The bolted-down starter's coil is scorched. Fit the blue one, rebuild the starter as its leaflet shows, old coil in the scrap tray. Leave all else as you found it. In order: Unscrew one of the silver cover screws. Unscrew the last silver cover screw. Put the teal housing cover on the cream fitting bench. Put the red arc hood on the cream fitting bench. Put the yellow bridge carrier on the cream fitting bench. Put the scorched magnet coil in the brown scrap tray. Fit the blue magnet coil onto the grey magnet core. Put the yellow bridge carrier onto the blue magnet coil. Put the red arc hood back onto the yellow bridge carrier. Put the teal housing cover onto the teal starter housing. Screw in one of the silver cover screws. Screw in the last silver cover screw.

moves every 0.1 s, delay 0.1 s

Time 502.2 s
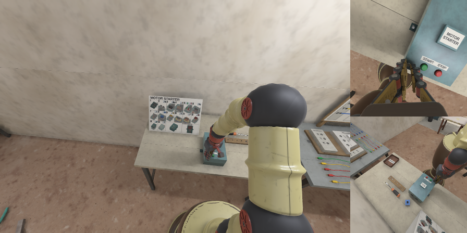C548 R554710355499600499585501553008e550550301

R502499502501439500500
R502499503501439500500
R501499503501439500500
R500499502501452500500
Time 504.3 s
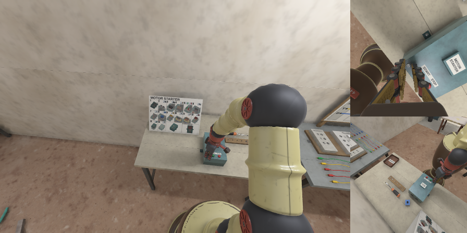C548 R554710355500600500578500563015e550550301

R497499498500561500500
R496499498500562500500
R497499499500562500500
R497499500500561500500
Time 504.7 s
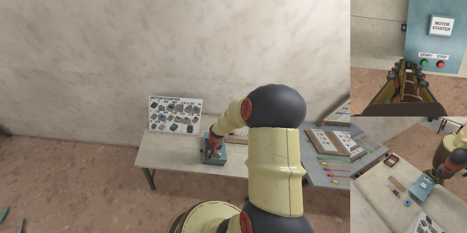C548 R553710354500600500598500481015e549550300

R498499501500561500500
R498499502500561500500
R499499503500561500500
R499499502500561500500
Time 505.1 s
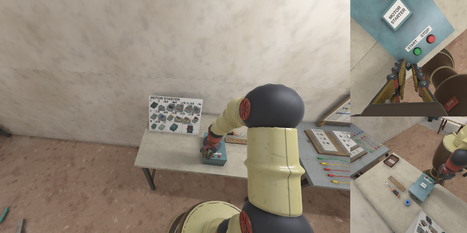C548 R551710355500600500550500413015e549551301

R500499502500562500500
R501499502500562500500
R502500502500561500500
R503500502500561500500
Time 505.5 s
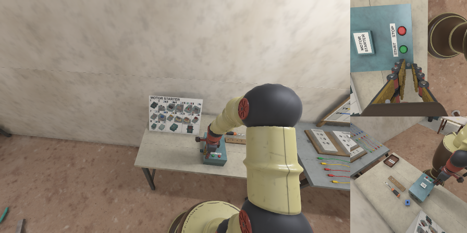C548 R551710357500600500466500406015e549551302

R504500502500561499500
R503500501500548499500
R502499500500525500500
R501499499500508500500
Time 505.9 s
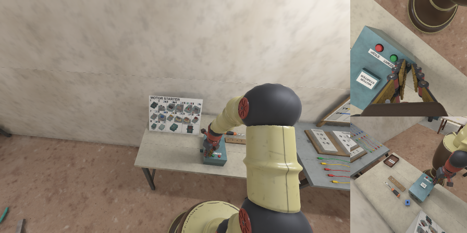C548 R552710358500600500411500454014e549551302

hold
hold
hold
R501499499500499500485
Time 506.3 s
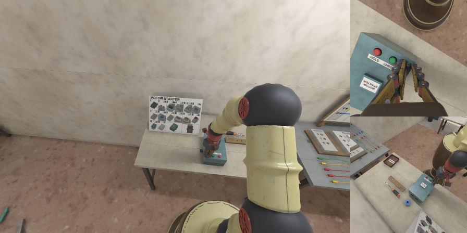C548 R552710358500600500410500456015e549551302

hold
R501499499500500500500
hold
hold
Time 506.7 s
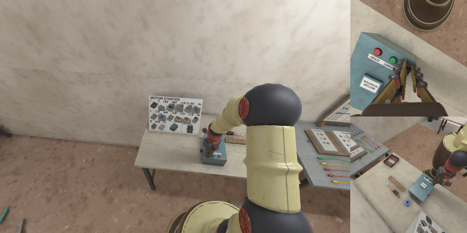C548 R552710358500600500410500456008e549551302

hold
hold
hold
R500499499500487500500e500500506
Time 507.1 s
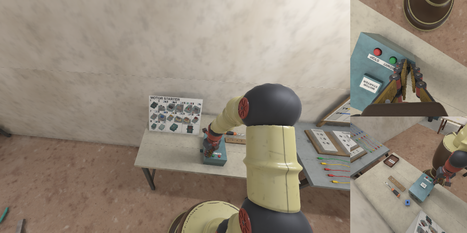C548 R552710358500600500410500456007e549551302

R499499498500464501500
R498499497500446501500
R499499496500440501500
R499499496500439501500
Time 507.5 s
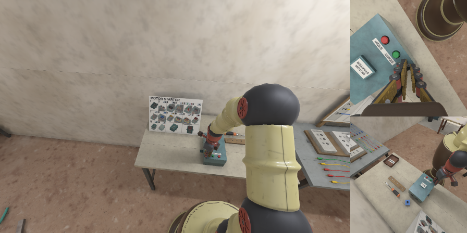C548 R551711357500600500455500411007e549552303

R500499495500439501500
R501499495500439500500
R501499495500439500500
R502499496500439501500
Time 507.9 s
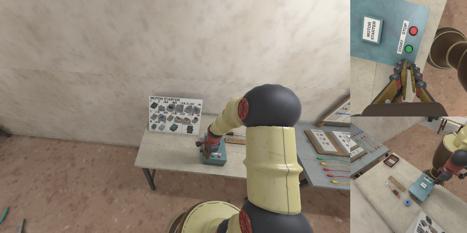C548 R551711355500600500539500408007e548551302

R503499496499439501500
R504499497500439500500
R504499497500438499500
R504499498500438500500
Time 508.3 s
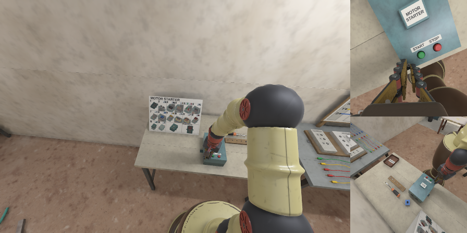C548 R553711354500600500595501470007e549551301

R504499499500439500500
R504499500500439500500
R504499500500439500500
R504499501500439500500
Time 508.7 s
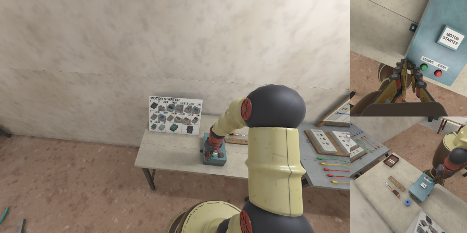C548 R554711355499600500585501553008e550551301

R503499502500439500500
R502499502501439500500
R502499502501438500500
R501499502501451500500
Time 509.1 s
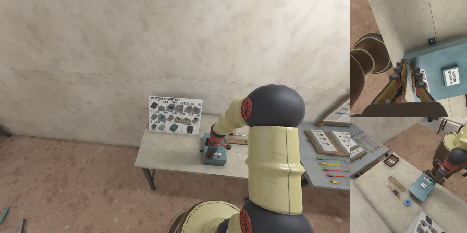C548 R555710356499600500514500599008e550551302

R501499500500475500500
hold
hold
hold
R501499499500500500510
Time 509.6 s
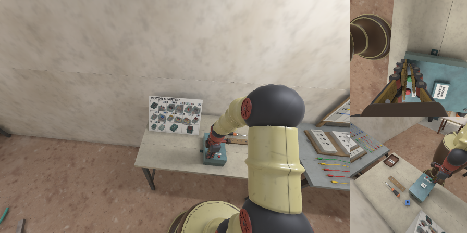C548 R555710356499600500492500600008e550551302

R501499499500500500507
hold
hold
hold
hold
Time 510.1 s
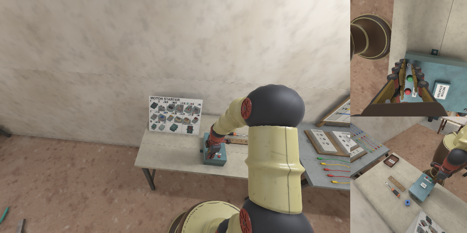C548 R555710356499600499492500600015e550552302

R500499499501512499500
R500499497500535499500
R499499496500554500500
R499499496500561500500
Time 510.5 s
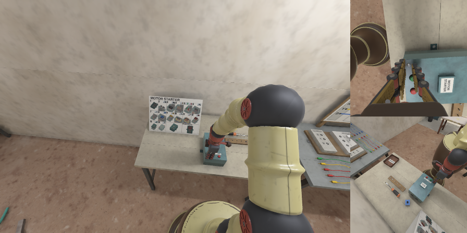C548 R555710356500600500534500594015e550551302

R499499496500561500500
R498499496500561500500
R498499497500562500500
R497499498500561500500
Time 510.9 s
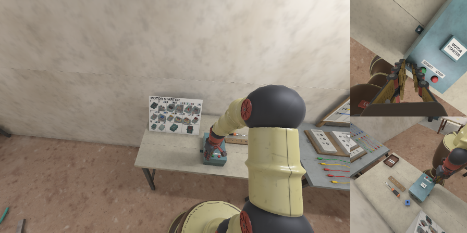C548 R554710355500600500594500535015e550551301

R497499498500561500500
R497499499500561500500
R497499500500561500500
R497499501500561500500
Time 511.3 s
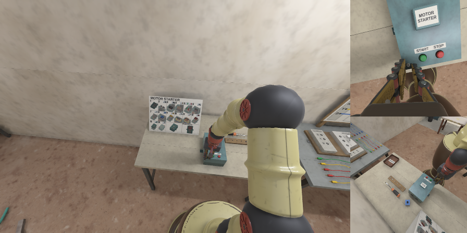C548 R552710355500600500587500452015e549551301

R498499502500562500500
R499499502500562500500
R500499503500561500500
R501499503500561500500
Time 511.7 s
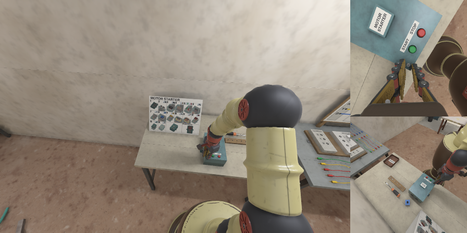C548 R551710356500600500519500402015e548551302

R501499503500561500500
R502499502500561500500
R503499502500561500500
R503499502500561500500
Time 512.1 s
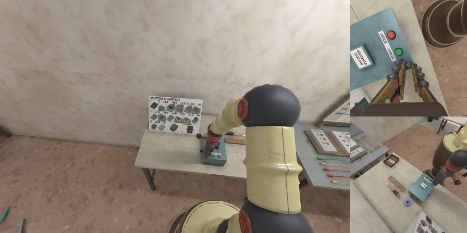C548 R552710357500600500438500422015e549552302

R503499501500548500500
R502499500500525499500
R501499499500508499500
R500499499500501500500
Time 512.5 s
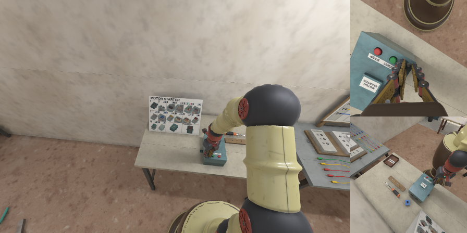C548 R552710358500600500410500456015e549552303

hold
R501499499
hold
R501499499500500500485
hold
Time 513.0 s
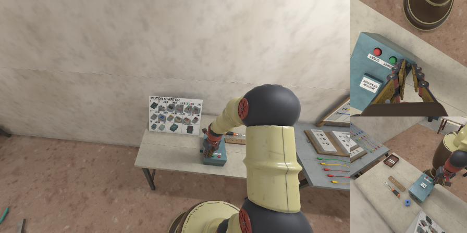C548 R552710358500600500410500456015e549552303

hold
hold
hold
hold
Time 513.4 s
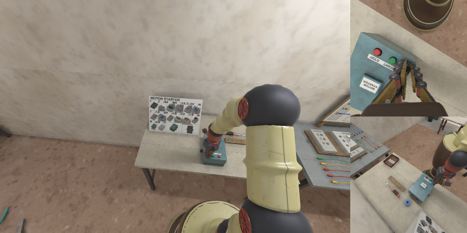C548 R552711358500600500410500456008e549552303

hold
hold
R500499499500487500500
R499499498500464500500
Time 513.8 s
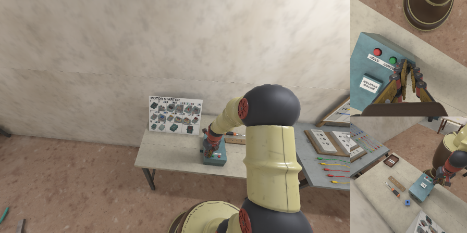C548 R552711358500600500413500451008e549552303

R499498497500446500500
R499498496500440501500
R499498496500439501500
R500498495500439501500
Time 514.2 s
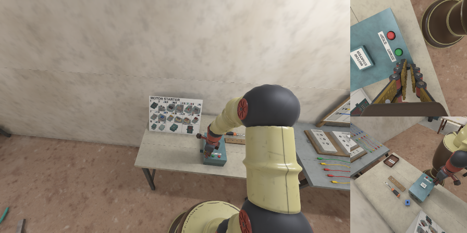C548 R551711356500600500475500403008e549552302

R501499495500439500500
R502499495500439500500
R502499496500439500500
R503498496499439500500
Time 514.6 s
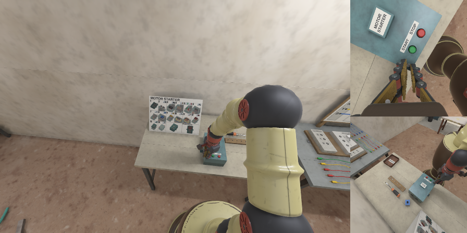C548 R552711355500600501558501418008e549551301

R504499497499439500500
R504499497499438500500
R504499498500438500500
R505499499500439500500
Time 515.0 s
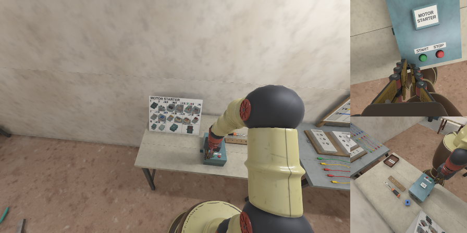C548 R553711354500600500600500492008e549551301

R504499499500439500500
R504499500500439500500
R504499501500439499500
R503499501500439500500
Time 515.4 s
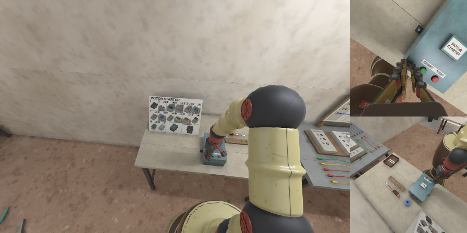C548 R554711355499600500571500570008e550551301

R503499502500438500500
R502499502500439500500
R502498502501452500500
R501499500501475500500
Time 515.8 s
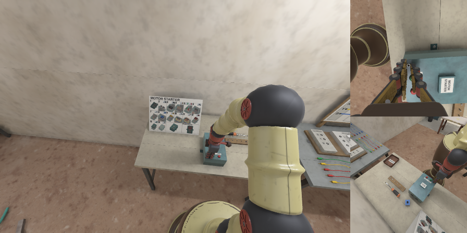C548 R555711356500600500498500600008e550552302

hold
hold
R501499499500500500510
R501499499500500500507
hold
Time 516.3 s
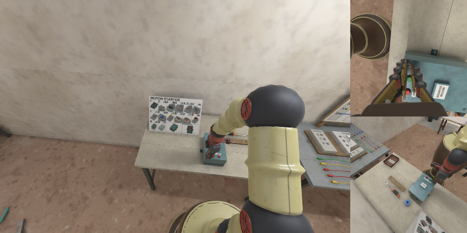C548 R555711356500600500492500600008e550552302

hold
hold
hold
R501499499500504500500
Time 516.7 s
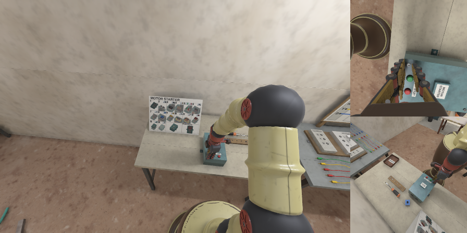C548 R555711356500600500492500600015e550552302

R501498498500524500500
R500498496500546500500
R499498496500558500500
R498499496500561499500
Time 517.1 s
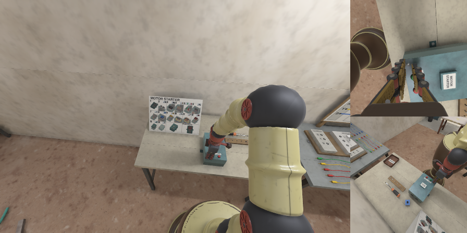C548 R555710355500600500544500590015e550551301

R498499497500561499500
R498499497500561500500
R498498498500561500500
R497499498500562500500
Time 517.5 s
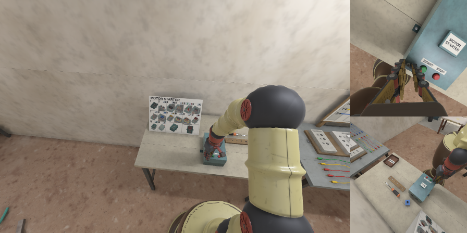C548 R554710354500600500597500525015e550551301

R497499499500562500500
R497499499500561500500
R497499501500561500500
R497499502500561500500
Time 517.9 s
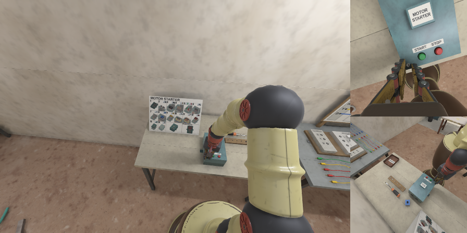C548 R552710355500600500582500442015e549551301

R498499502500561500500
R499499502500561500500
R500499502500561500500
R501499502500561500500
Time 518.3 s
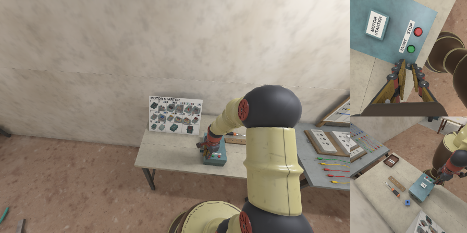C548 R551710356500600500509500400015e549552302

R502499502500562499500
R503499502500562499500
R503499502501561500500
R503499501501557500500
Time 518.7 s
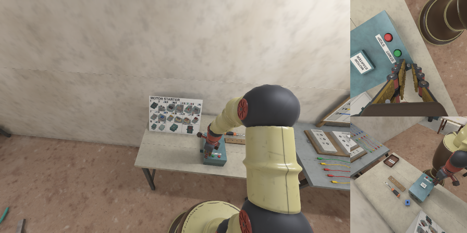C548 R552710357500600500430500429015e549552302

R502499500500537500500
R501499500500515500500
hold
hold
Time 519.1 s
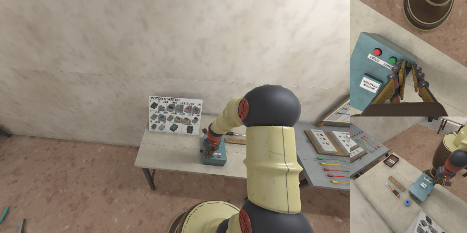C548 R552711358500600500410500456015e549552302

R501499499500500500485
hold
hold
hold
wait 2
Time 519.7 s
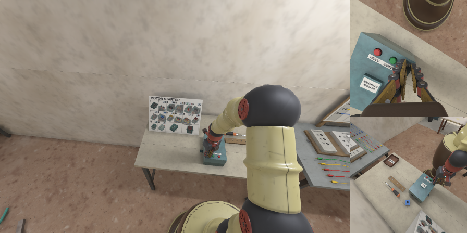C548 R552711357500600500410500456009e549552302

hold
hold
R500498500500496500500
R500498499500476500500
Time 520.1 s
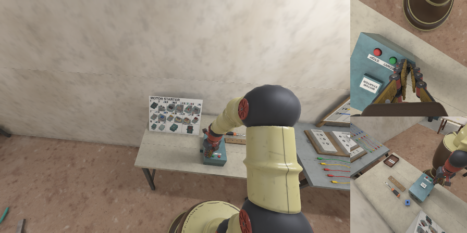C548 R552711357500600500410500456008e549552302

R499498498500454500500
R499498497500441500500
R499498496500438500500
R500498496500439500500
